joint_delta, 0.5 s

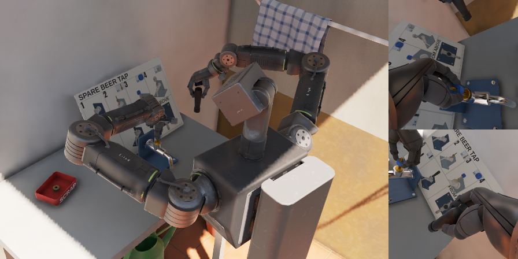R joints -49 121 55 104 108 -49 1, 534 -236 220, 0 0 -100, 79 61 0, 20, tips 14 23 104, 21 56 105, 5 55 105, -9 36 47, -19 35 43. L joints 104 27 -103 107 73 -51 47, 503 -27 143, 0 0 -100, -73 68 0, 15, tips 13 -26 105, 21 -52 106, 6 -54 105, -9 -35 48, -18 -35 43. Torso joints 695. Base. Camera -521 727 1130, 59 -54 -60, -63 -77 6

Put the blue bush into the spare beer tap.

R500500500500500500500485t501513497i499493498m500494498r500500500l500500500 L484500493501476508510485t501490497i499505499m500504499r500500500l500500500 B500500500
